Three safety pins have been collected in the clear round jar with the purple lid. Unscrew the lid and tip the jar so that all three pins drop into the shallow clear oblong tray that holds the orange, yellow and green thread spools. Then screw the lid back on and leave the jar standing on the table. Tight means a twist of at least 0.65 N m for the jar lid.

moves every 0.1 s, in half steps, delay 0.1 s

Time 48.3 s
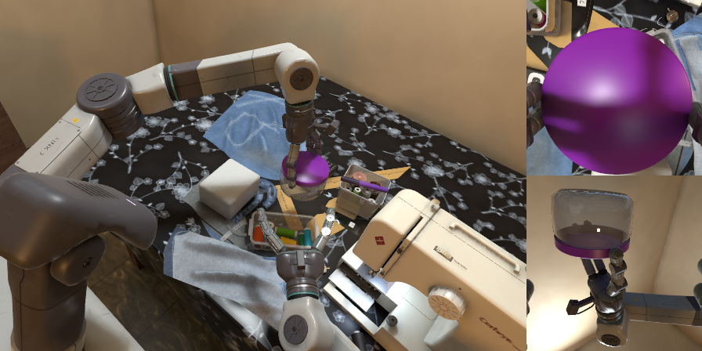C547 R533641354499491600401517501126t500425646i512574647m488574647e582621219 L541640392522597486450499413110t500566646i512438647m488439647e434603386

L525590531505500512500
L511592515506498508500
L501582504503498505500e518532494
L496564501
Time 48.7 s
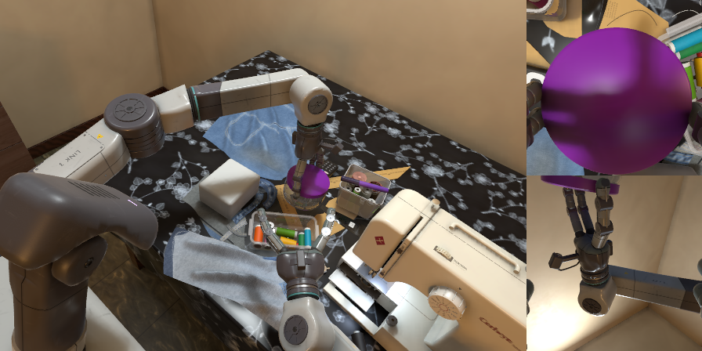C547 R533641354499491600401517501126t500425646i512574647m488574647e582622219 L546659398515598489451498413110t500566646i512438647m488439647e446610382

L496548499
L497538497
L498526500
L496512499
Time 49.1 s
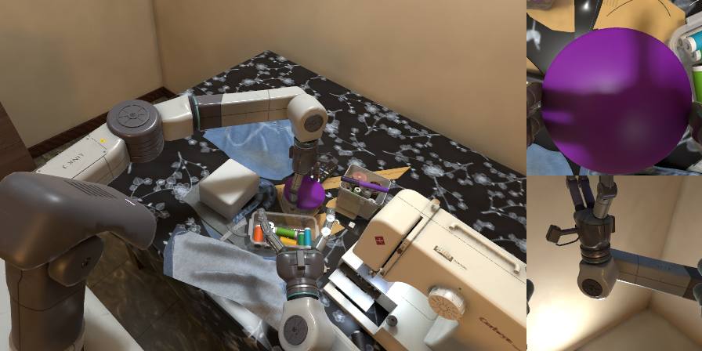C547 R533641354499491600401517501126t500425646i512574647m488574647e582621219 L546670398514598489451497413110t500566646i512438647m488439647e445615383

hold
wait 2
Lt500481503i500517502m500514502
Lt500494501i500506501m500505501
Lt500501500i500499500m500499500
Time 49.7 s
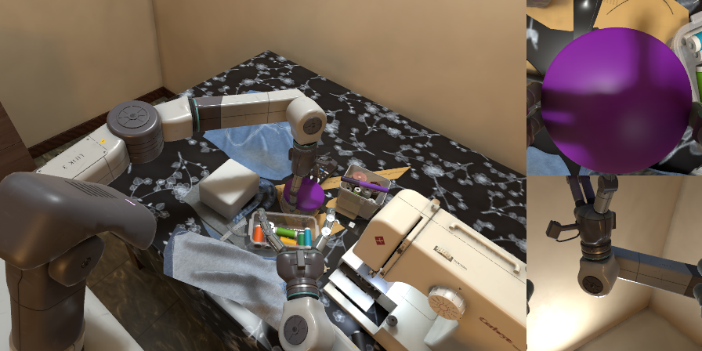C547 R533641354499491600401517501126t500425646i512574647m488574647e582621219 L546671398514598489451498413112t500567645i512437647m488438647e445616383

Lt500501500i500499500m500499500
Lt500501500i500498500m500498500
Lt500501500i500498500m500498500
Lt500505500i500494500m500493500
Lt500504500i500495500m500494500
Lt500502500
hold
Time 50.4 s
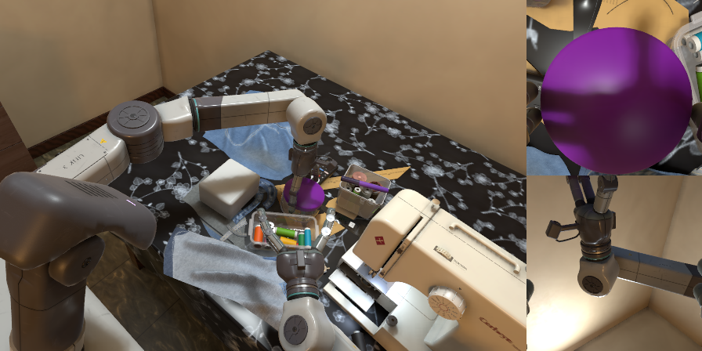C547 R533641354499491600401517501126t500425646i512574647m488574647e582621219 L546671398514598489451498413124t500572645i512431647m488431646e445616383

L498494500t500501500i500498500m500498500
L498482500t500503500i500496500m500496500
L498464500
L498446500
L498436500
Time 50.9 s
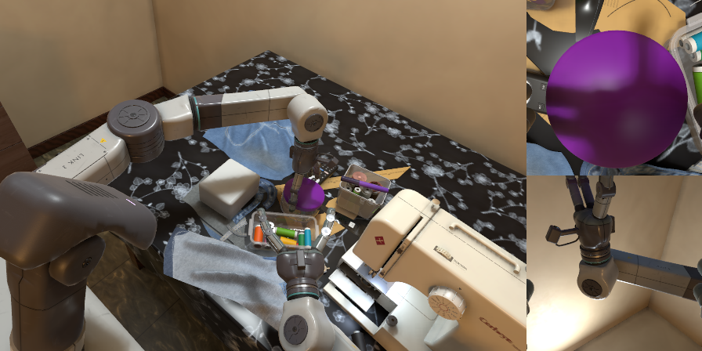C547 R533641354499491600401517501126t500425646i512574647m488574647e582621219 L546668398514598489451498413126t500575645i512426646m488426646e446614383

L500432498
L500432498
L499440498
L498456500
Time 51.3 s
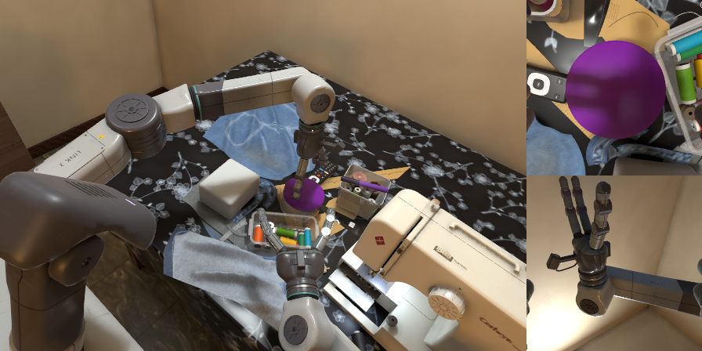C547 R533641354499491600401517501126t500425646i512574647m488574647e582621219 L547654398514598489451498413126t500575645i512426646m488426646e448608380

L498476500
hold
hold
hold
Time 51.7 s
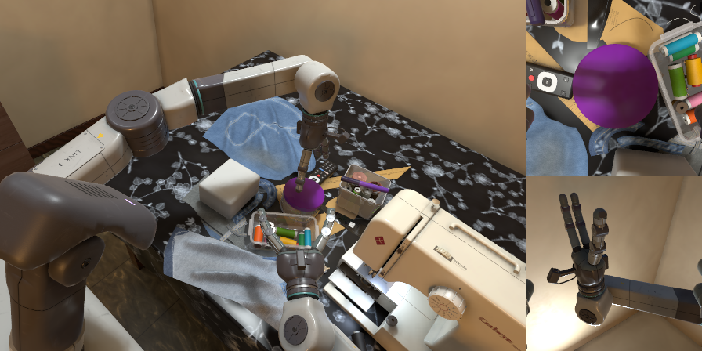C547 R533641354499491600401517501126t500425646i512574647m488574647e582621219 L547649398514598489451498413126t500575645i512426646m488426646e449606379

hold
L494496499
hold
hold
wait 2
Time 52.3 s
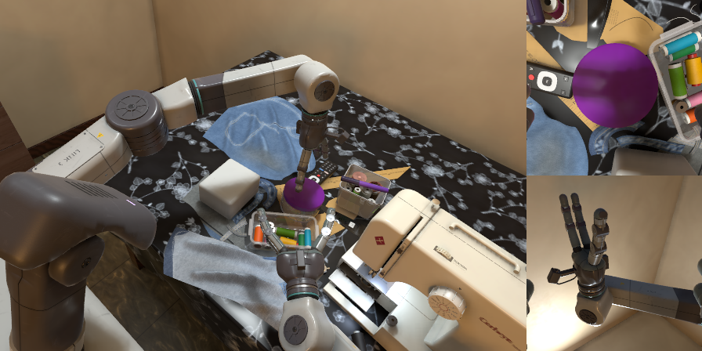C547 R533641354499491600401517501126t500425646i512574647m488574647e582621219 L547649398514598489451498413126t500575645i512426646m488426646e449606379

hold
hold
hold
hold
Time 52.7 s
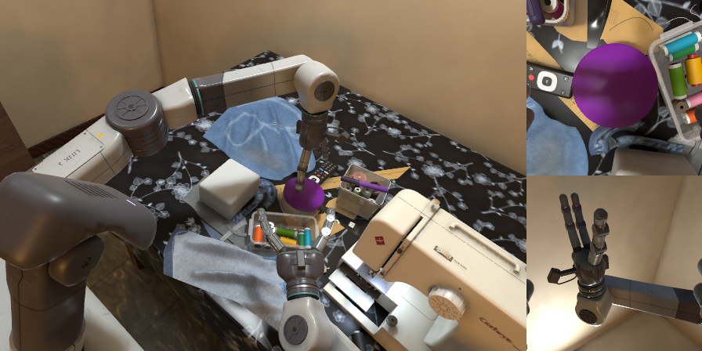C547 R533641354499491600401517501126t500425646i512574647m488574647e582621219 L547649398514598489451498413126t500575645i512426646m488426646e449606379

hold
hold
hold
hold
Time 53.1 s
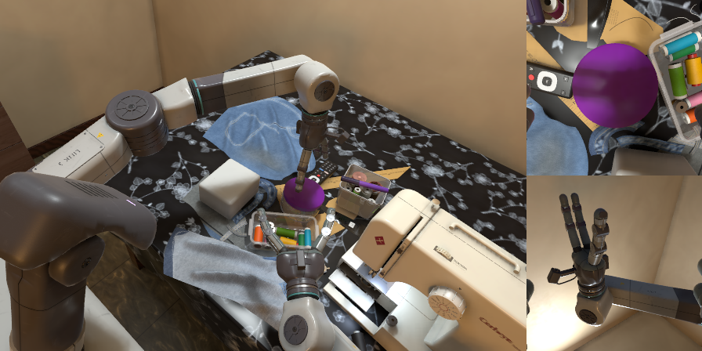C547 R533641354499491600401517501126t500425646i512574647m488574647e582621219 L547649398514598489451498413126t500575645i512426646m488426646e449606379

done
